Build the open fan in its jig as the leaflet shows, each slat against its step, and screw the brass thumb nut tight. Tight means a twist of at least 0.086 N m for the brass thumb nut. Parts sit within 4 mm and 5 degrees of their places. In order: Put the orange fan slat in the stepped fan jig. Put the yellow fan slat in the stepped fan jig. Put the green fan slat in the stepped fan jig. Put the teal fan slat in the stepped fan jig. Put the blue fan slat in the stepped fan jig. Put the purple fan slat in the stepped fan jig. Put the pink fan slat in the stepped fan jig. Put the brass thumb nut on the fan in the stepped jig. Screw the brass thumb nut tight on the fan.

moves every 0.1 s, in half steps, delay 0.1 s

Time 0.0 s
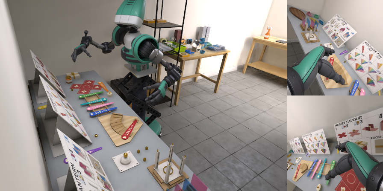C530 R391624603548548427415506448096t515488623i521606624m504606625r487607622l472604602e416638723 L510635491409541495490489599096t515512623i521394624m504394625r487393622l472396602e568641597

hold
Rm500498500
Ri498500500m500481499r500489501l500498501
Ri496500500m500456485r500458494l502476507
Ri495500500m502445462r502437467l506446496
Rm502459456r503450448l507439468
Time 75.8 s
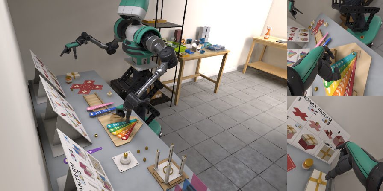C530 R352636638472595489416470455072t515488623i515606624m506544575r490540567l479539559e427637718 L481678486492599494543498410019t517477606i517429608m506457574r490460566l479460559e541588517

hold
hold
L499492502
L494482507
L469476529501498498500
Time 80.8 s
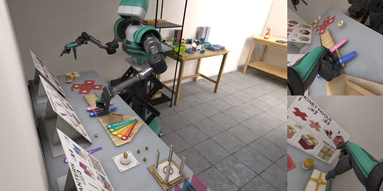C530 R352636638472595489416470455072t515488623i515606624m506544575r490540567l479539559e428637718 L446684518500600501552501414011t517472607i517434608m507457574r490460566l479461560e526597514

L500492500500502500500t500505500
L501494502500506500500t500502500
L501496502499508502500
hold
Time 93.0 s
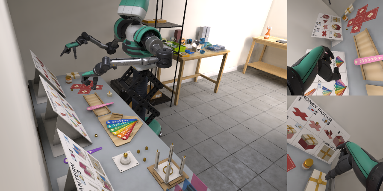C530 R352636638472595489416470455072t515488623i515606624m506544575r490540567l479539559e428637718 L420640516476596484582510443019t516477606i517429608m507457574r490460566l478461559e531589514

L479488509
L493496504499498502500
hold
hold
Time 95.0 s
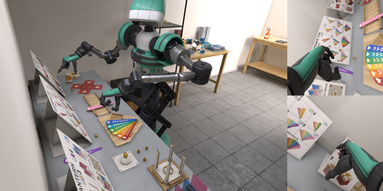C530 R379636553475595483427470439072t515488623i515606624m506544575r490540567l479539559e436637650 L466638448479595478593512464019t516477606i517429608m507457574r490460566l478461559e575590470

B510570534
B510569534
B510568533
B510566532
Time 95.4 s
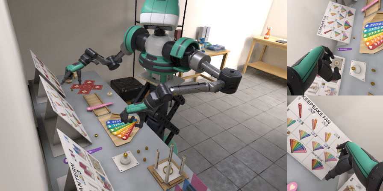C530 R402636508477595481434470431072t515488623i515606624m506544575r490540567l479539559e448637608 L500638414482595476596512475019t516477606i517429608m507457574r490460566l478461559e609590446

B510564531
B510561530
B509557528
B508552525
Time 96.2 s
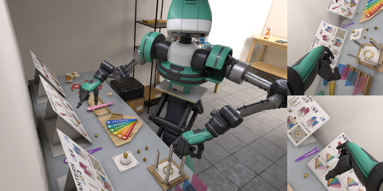C530 R439636454480595477445470422072t515488623i515606624m506544575r490540567l479539559e470637559 L550638376485595474599512489019t516477606i517429608m507457574r490460566l478461559e654590424

B504523512
B503515508
B501509504
L495496505
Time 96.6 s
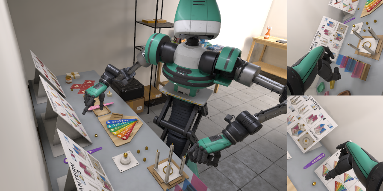C530 R446636446480595477447470420072t515488623i515606624m506544575r490540567l479539559e475637552 L559638370486595473599512492019t516477606i517429608m507457574r490460566l478461559e661590421

hold
hold
hold
hold
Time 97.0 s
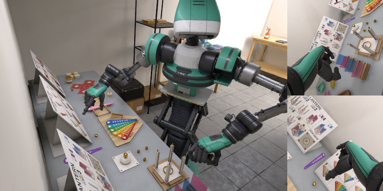C530 R446636446481595477447470420072t515488623i515606624m506544575r490540567l479539559e475637551 L559638370486595473599512492019t516477606i517429608m507457574r490460566l478461559e661590421

hold
hold
hold
R502514494504494499500t500505501i500496501
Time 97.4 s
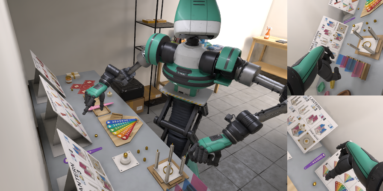C530 R446636446481595477447470420072t515488623i515606624m506544575r490540567l479539559e475637552 L559638370486595473599512492019t516477606i517429608m507457574r490460566l478461559e661590421

R502534486510486501500
R504562472518472501500t500504501i500495501
R507586460527460499500t500507501i500492501
R509596453532450499500t500506500
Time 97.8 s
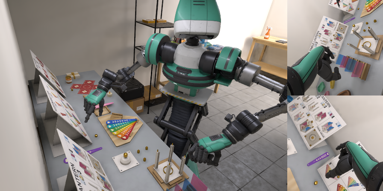C530 R447646442483597484460479411064t515493624i515600625m506544575r490540567l479539559e473636550 L559638370486595473599512492019t516477606i517429608m507457574r490460566l478461559e661590421

R510598451535444495500i500495500
R508600459536442490500t500503500i500496500
R505598466537446486500t500505500i500496499
R505590476533456487500t500505499i500495497
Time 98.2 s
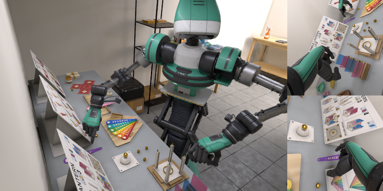C530 R448670433492599509502509400052t515500625i516591625m506544575r490540567l479539559e468632533 L559638370486595473599512492019t516477606i517429608m507457574r490460566l478461559e661590421

R505576483526466489500t500504498i500495494
R503552490515480492500t500505494i500495492
R501526496t499505493i499496492
Rt499504494i499496493
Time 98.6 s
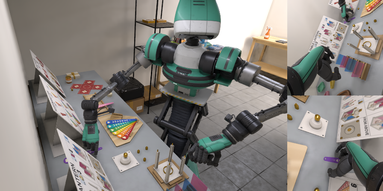C530 R448682431496598521519521404041t515508619i515584617m506544575r490540567l479539559e470631522 L559638370486595473599512492019t516477606i517429608m507457574r490460566l478461559e661590421

R499502502t500505491i500496493
R499500502t501505491i501496493
Rt501505492i501496495
Rt501504495i501496498
Rt501505498i501496500
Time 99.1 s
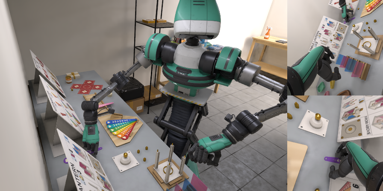C530 R448682431496598520519520404031t516515608i516577608m506544575r490540567l479539559e470632523 L559638370486595473599512492019t516477606i517429608m507457574r490460566l478461559e661590421

Rt501505499i501495500
R498504501t500505500i500495500
R495514503t500504500i500495500
R493522504t500503500i500495500
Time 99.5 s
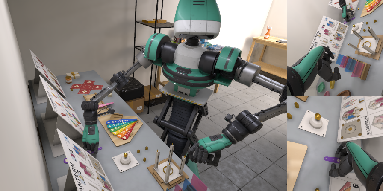C530 R448683431496598520519520404022t516521607i517571608m506544575r490540567l479539559e470632523 L559638370486595473599512492019t516477606i517429608m507457574r490460566l478461559e661590421

R493526504i501495500
R495524503i501495500
R498516501t501503500i501495500
R500508500t500504500i500495500
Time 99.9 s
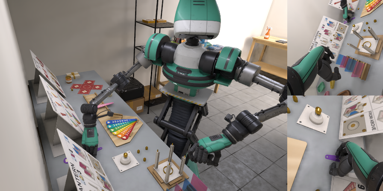C530 R447688432496598520519520404016t517523607i518565607m506544575r490540567l479539559e471632522 L559638370486595473599512492019t516477606i517429608m507457574r490460566l478461559e661590421

Rt500505500i500496501
Rt500504500i500496501
Rt501504500i501496501
Rt501504499i501495500
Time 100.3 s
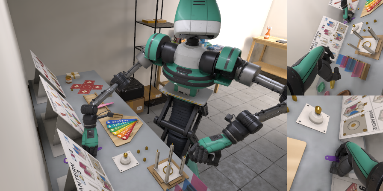C530 R447688432496598519519520404008t517529607i518560608m506544575r490540567l479539559e471633522 L559638370486595473599512492019t516477606i517429608m507457574r490460566l478461559e661590421

R499504504t500504499
R499506504t500504500i500498500
R499510502t500503500
R500500500500500500500t500504500
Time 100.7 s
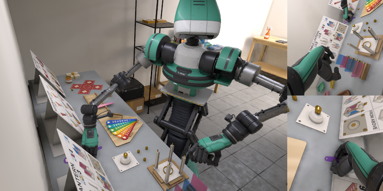C530 R447688432496598519519520404001t518534606i519556607m506544575r490540567l479539559e471633522 L559638370486595473599512492019t516477606i517429608m507457574r490460566l478461559e661590421

R499498502502500501500t500504500
R499500502t500501499i500498499m500500499r500500498
Rt500500499m500500497r500500497l500500498
Rr500500497
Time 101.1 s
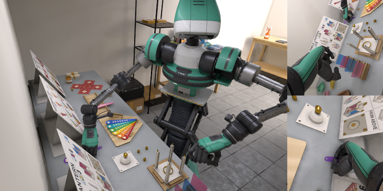C530 R447688432496598520519520404000t518537606i519555607m506544574r490540566l479539559e471633522 L559638370486595473599512492019t516477606i517429608m507457574r490460566l478461559e661590421

Ri500499500m500500497r500500497l500500497
Rt500501500m500500497l500501498
R504500501t500503499i500497499m500500497r500501498l500501498
R510500503t500501501i500502501m500500502r500501503l500500502
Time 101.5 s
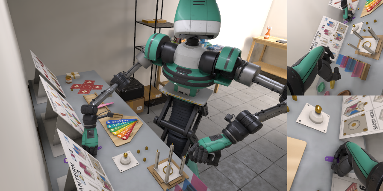C530 R447688432496598520519520404000t518537605i519553606m506544569r490540562l478540556e471633523 L559638370486595473599512492019t516477606i517429608m507457574r490460566l478461559e661590421

R519502505m500500502l500500502
R531502509m500501503r500500502
R539504509i499502501m500500502r500500502l500500502
R543504510i499502501m500500502
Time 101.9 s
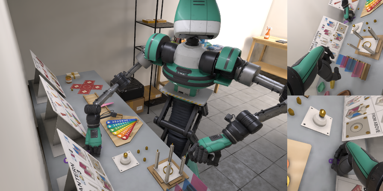C530 R452688433496598520519520404000t517538606i519555607m506544572r490540565l478540558e471634525 L559638370486595473599512492019t516477606i517429608m507457574r490460566l478461559e661590421

R543504510r500500501
R543504510m500500501l501499501
R535504508
R526504505i500501501m500500501
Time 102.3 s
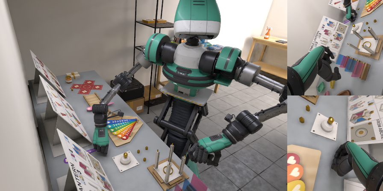C530 R461688435496598519519520404000t517537606i519556608m506544574r490540566l479539560e473636529 L559638370486595473599512492019t516477606i517429608m507457574r490460566l478461559e661590421

R513504504
hold
hold
R501502502t500499500i499502501
R501494502501498498500t500494500i498508501
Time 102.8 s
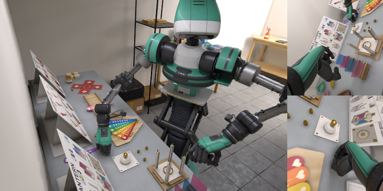C530 R463688435496598520519520404000t517537606i519557608m506544574r490540566l479539560e473637530 L559638370486595473599512492019t516477606i517429608m507457574r490460566l478461559e661590421

R496484499499492498500t500488500i498515500
R479468488489478495500t499489499i498515499
R461458476480464490500t499491501i499508499
R452470470474458488500t500495500i500501499
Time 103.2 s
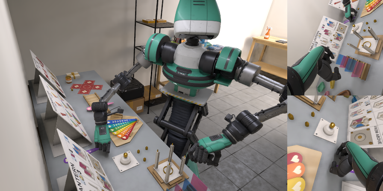C530 R459682432498599512534512407018t517525606i517572608m506544574r490540566l479539560e471634528 L559638370486595473599512492019t516477606i517429608m507457574r490460566l478461559e661590421

R456492471476460491500i500499500
R472508482485474496500t500499500i500499500
R491514493
R500510500498498499500
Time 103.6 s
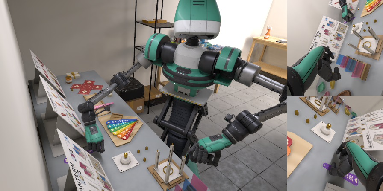C530 R453683428501600500552499415020t517523606i517571608m506544574r490540566l479539560e470632522 L559638370486595473599512492019t516477606i517429608m507457574r490460566l478461559e661590421

hold
hold
hold
R494500513500498500500t500501500i500499500
R489500524t500505499i501496499m500500498r500500498l500500498
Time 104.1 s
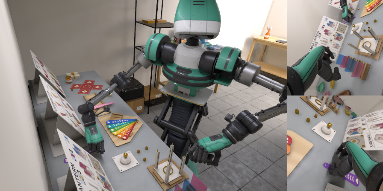C530 R453683428501600499552499415020t517523607i517571608m506544574r490540566l479539560e471633523 L559638370486595473599512492019t516477606i517429608m507457574r490460566l478461559e661590421

R487504532498496499500t500502500i500499500m500499500r500500499l500500499
R487510532t500505499i500495499m500500498r500500498l500501499
R492516521500498500500t500499500i500499500m500500501r500500501l500500501
R498516508i500501500
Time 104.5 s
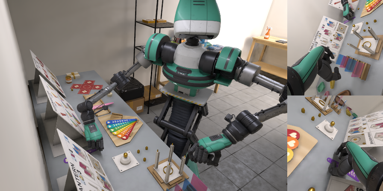C530 R450684434501600498554498416015t517526606i517569607m506543573r490540565l479539559e470633527 L559638370486595473599512492019t516477606i517429608m507457574r490460566l478461559e661590421

R499514502i500502501
R500512500
hold
hold
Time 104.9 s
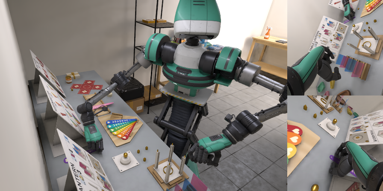C530 R450688435501600499554498416016t517525606i517569608m506544574r490540566l478539560e470634527 L559638370486595473599512492019t516477606i517429608m507457574r490460566l478461559e661590421

hold
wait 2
R500502500
R500506500
R500510500
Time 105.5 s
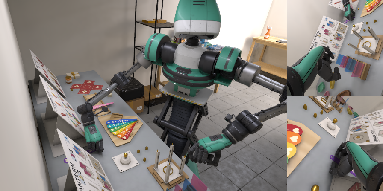C530 R450688435501600499554498416016t517525606i517569608m506544574r490540566l478539560e471634527 L559638370486595473599512492019t516477606i517429608m507457574r490460566l478461559e661590421

R500510500
R500498500
hold
R500500500
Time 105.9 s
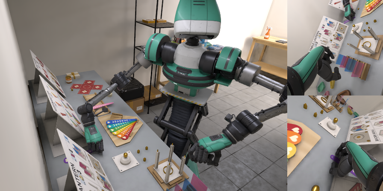C530 R450689434501600499554498416016t517525606i517569608m506544574r490540566l478539560e471634527 L559638370486595473599512492019t516477606i517429608m507457574r490460566l478461559e661590421

hold
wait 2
R501502502t500501500i500498500
R501502502499498502500t500505500i500495500
hold
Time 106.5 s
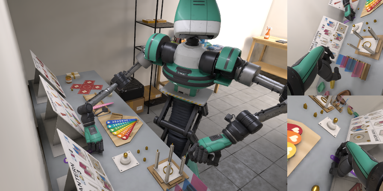C530 R450689435501600499554498416015t517525606i517568607m506544574r490540566l478539560e471634527 L559638370486595473599512492019t516477606i517429608m507457574r490460566l478461559e661590421

Ri500495500
Ri501495500
Rt501501500
Rt501502500i501496500
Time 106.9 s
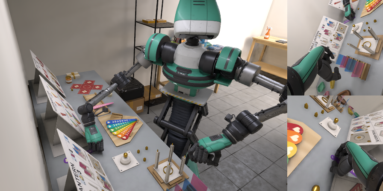C530 R450689435500600498555498417007t517530606i518562607m506544574r490540566l478539560e471634527 L559638370486595473599512492019t516477606i517429608m507457574r490460566l478461559e661590421

Rt500503501i500496501
Rt500504501i500496501
Rt500503499i500498499m500500499
Rt501507496i501494496m500500497r500500497l501500498
